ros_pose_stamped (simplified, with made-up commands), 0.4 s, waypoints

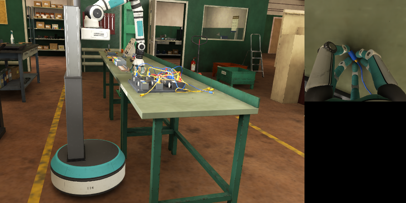R 425 133 876, -8 2 -100, 93 -35 -8, 40, tips 0 -37 146, 15 -5 147, 14 19 146, -14 19 146, -16 -5 147. Base. Camera -41 -2034 1259, 26 93 -26, 96 -26 4
pose: {position: {x: 0.4252, y: 0.1332, z: 0.8761}, orientation: {x: -0.822, y: -0.568, z: 0.024, w: 0.032}}
gripper: {position: 0.0399}
thumb: {thumb_x: 0.0000, thumb_y: -0.0367, thumb_z: 0.1463}
index: {index_x: 0.0152, index_y: -0.0050, index_z: 0.1471}
middle: {middle_x: 0.0136, middle_y: 0.0188, middle_z: 0.1464}
ring: {ring_x: -0.0145, ring_y: 0.0191, ring_z: 0.1464}
little: {little_x: -0.0159, little_y: -0.0054, little_z: 0.1469}
base: {forward: 0.0000, left: 0.0000, turn_left: 0.000}

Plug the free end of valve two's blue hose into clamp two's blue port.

pose: {position: {x: 0.4250, y: 0.1331, z: 0.8748}, orientation: {x: -0.822, y: -0.568, z: 0.026, w: 0.032}}
gripper: {position: 0.0432}
thumb: {thumb_x: 0.0000, thumb_y: -0.0346, thumb_z: 0.1463}
index: {index_x: 0.0153, index_y: -0.0052, index_z: 0.1471}
middle: {middle_x: 0.0168, middle_y: 0.0228, middle_z: 0.1471}
ring: {ring_x: -0.0143, ring_y: 0.0220, ring_z: 0.1480}
little: {little_x: -0.0156, little_y: -0.0054, little_z: 0.1468}
base: {forward: 0.0010, left: -0.0002, turn_left: 0.000}
